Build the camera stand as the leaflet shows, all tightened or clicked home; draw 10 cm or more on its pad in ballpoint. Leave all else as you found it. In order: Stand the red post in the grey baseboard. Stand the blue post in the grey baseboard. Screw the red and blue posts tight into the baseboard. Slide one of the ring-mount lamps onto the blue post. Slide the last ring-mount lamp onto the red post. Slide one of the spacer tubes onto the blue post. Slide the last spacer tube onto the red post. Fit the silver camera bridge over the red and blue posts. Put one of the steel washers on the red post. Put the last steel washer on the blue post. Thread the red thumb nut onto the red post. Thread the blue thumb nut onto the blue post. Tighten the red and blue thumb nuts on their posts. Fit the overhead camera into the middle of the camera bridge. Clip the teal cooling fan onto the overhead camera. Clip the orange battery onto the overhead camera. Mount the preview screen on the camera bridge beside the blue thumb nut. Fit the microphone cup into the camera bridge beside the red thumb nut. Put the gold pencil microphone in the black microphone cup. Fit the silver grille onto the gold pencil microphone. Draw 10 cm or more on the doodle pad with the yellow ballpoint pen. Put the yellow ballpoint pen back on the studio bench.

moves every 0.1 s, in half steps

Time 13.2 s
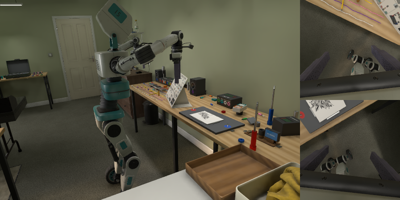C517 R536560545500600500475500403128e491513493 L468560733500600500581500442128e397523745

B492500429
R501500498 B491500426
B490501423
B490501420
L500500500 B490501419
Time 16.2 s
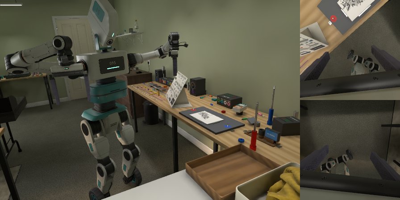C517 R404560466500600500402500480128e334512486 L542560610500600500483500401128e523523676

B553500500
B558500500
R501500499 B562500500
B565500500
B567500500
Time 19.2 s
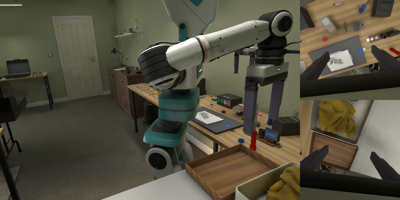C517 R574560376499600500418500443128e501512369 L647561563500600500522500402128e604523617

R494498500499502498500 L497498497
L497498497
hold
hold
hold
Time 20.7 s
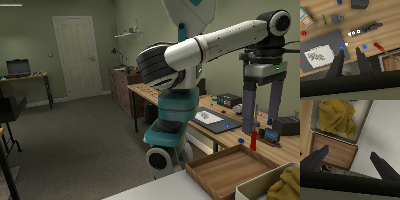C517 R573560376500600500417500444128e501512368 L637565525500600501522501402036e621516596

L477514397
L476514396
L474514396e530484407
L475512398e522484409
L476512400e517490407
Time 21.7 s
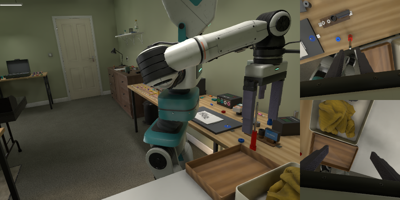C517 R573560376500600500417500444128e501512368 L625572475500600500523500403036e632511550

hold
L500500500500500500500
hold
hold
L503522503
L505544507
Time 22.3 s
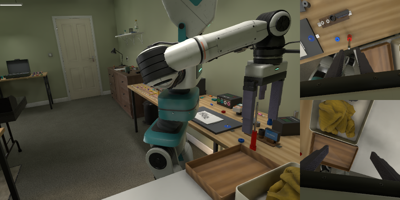C517 R573560376500600500417500444128e501512368 L625574475500600500523500403036e632512549

L504560505
L503568501
L500570500
L500562500
L500548500
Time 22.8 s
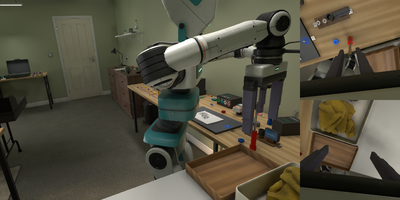C517 R573560376500600500417500444128e501512368 L626591475500600500523500403036e634521550

L500532500
L500516500
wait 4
L500500500500500500464
hold
hold
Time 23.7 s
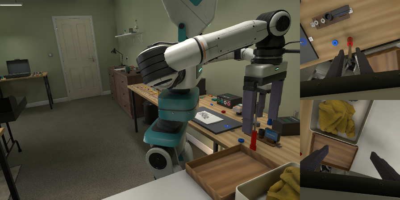C517 R573560376500600500417500444128e501512368 L626596475500600500523500403036e635523549

hold
hold
hold
hold
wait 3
L500482500
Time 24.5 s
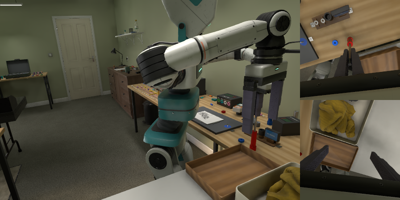C517 R573560376500600500417500444128e501512368 L626596475500600500523500403009e635523550

L501462504
L508452516
L518450534
L531452552e495472558
L539454566
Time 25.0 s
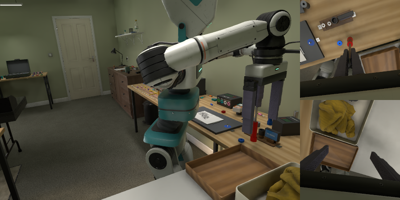C517 R573560376500600500417500444128e501512368 L628585480500600500523500403009e634517557

L542454574
L540454574
L542454574
L542456574
L542456574
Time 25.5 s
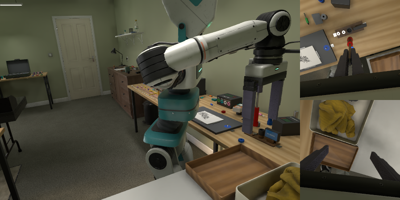C517 R573560376500600500417500444128e501512368 L641572503500600500523500403009e630514576

L542454574
L539458571
L536460563
L528470549e484492530
L520480533e488492520
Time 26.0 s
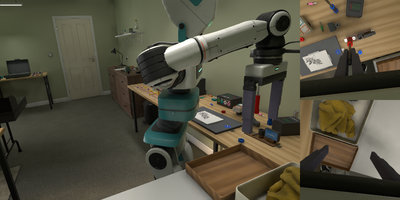C517 R573560376500600500417500444128e501512368 L651561520500600500523500403009e625513588

L510490515
hold
L500498500
hold
hold
hold
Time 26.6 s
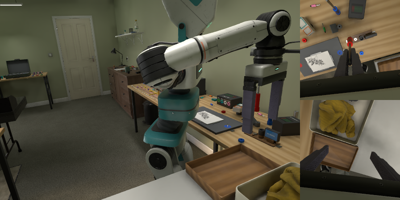C517 R573560376500600500417500444128e501512368 L652560523500600500523500403009e625513589

B499500502
B499500508
B500500518
B501500528
R503500501 L501500502 B500500536
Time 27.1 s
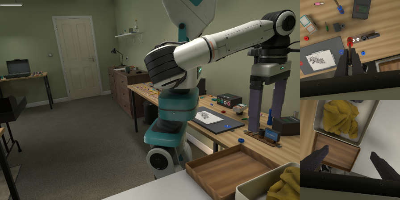C517 R579560379500600500420500440128e508512368 L651560529500600500528500404009e620513594

B500500544
B500500552
B500500560
R502500502 L500500502 B500500565
B500500570
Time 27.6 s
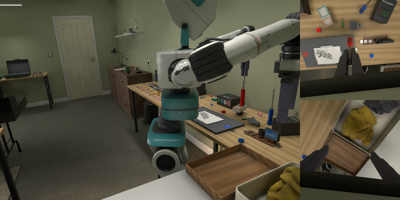C517 R601560391500600500432500427128e536512367 L644560552500600500545500411009e599513612

B500500574
B500500578
B500500579
B500500580
R500500500 B500500580
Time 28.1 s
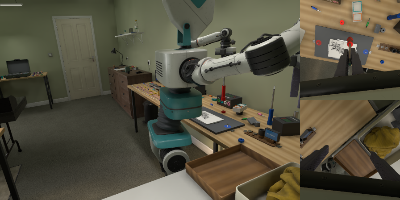C517 R633560422500600500459500409128e576512377 L623560588500600500571500430009e563513630

B500500578
B500500575
B500500572
B500500567
B500500561
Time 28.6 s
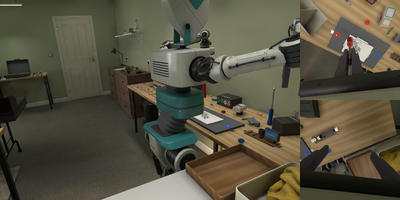C517 R650560453500600500484500401128e609512397 L597560610500600500587500450009e526513636

B500500555
B500500547
R499500497 L501498498 B500500539
B500500531
B500500522
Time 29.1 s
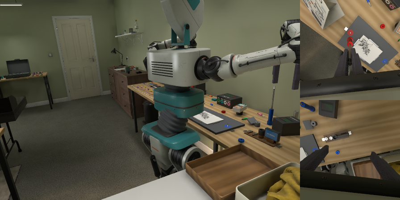C517 R657560477500600500502500400128e626512413 L577560622500600500594500467009e504513634

B500500512
R500500497 L503498500
hold
hold
hold
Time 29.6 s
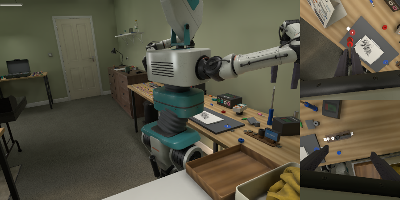C517 R658560481500600500505500400128e628512415 L573560624500600500595500470009e502513634

hold
L505516504
L511534506
L515556509
L520570510500498500500
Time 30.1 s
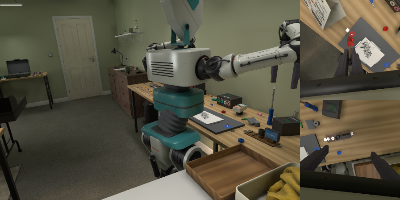C517 R658560481500600500505500400128e628512415 L575567625500600500595500470009e503516634

L521576511
L521572511
L517556511
L512538507500492500500
L506516502500454500500
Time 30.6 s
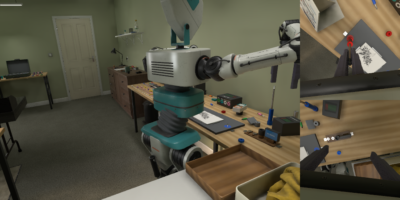C517 R658560481500600500505500400128e628512415 L580585628500600500596500473009e506523635

L500504500501416498500e498490499
L500498500501398498500
L500496500498394499500
L500498500498394499500
L500500500500392500500
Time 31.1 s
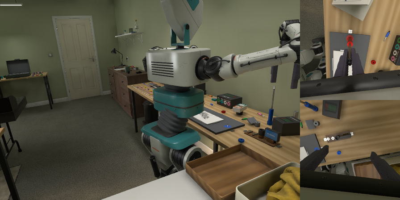C517 R658560481500600500505500400128e628512415 L580585628500600500574500568009e506521635

L498500499500392500500
L498498499500394500500e498490499
L500498500500394500500
L502498501500394500500
L500500500500394500500
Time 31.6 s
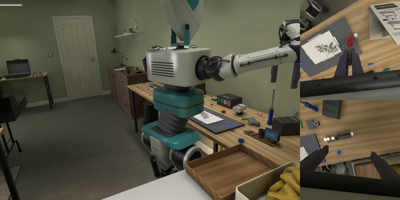C517 R658560481500600500505500400128e628512415 L580585628500600500492500600009e506520635

L498498499500392500500
L498498499501392498500e498490499
L500498500500394500500
L500498500500394500500
L500498500500392500500
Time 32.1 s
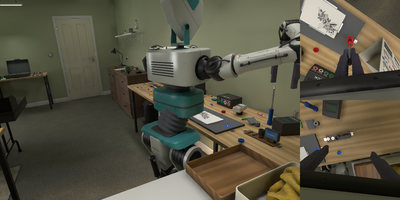C517 R658560481500600500505500400128e628512415 L580585628500600500407500536009e505519635

L500498500500392500500e501492498
L500498500500400500500
L500498500500438500500
hold
hold
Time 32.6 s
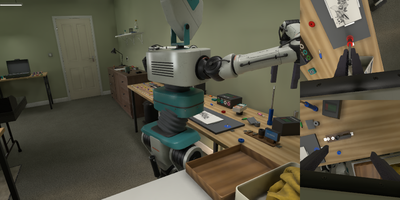C517 R658560481500600500505500400128e628512415 L580585628500600500402500479009e505518635

hold
L500502500
L500506500
L500508500
L502510501
L500510500
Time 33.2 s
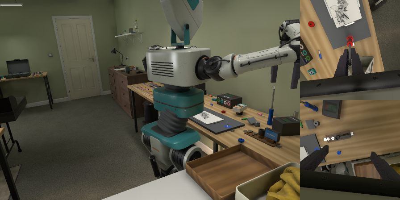C517 R658560481500600500505500400128e628512415 L580587628500600500402500479009e505518635

L500508500
L500508500
L500510500
L501510498
L501508498
